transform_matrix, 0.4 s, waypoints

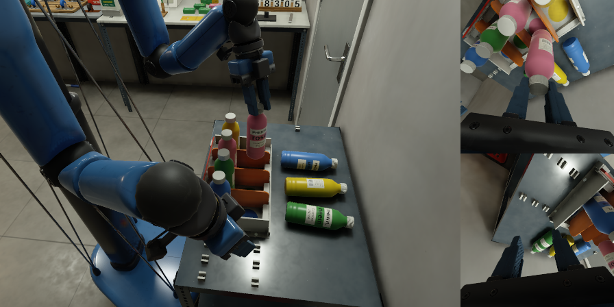R 416 -300 1054, 32 29 -90, -67 74 0, 46. L 439 16 1113, 24 -26 -94, 75 66 1, 28. Base. Camera 442 -555 1517, -9 71 -70, 99 12 -2
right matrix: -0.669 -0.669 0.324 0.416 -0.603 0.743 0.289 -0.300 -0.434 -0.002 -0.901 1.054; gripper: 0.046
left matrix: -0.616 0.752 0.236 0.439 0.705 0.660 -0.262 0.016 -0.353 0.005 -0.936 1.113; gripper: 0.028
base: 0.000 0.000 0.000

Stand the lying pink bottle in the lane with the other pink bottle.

left matrix: -0.597 0.770 0.224 0.431 0.720 0.638 -0.273 0.005 -0.353 -0.002 -0.936 1.114; gripper: 0.018
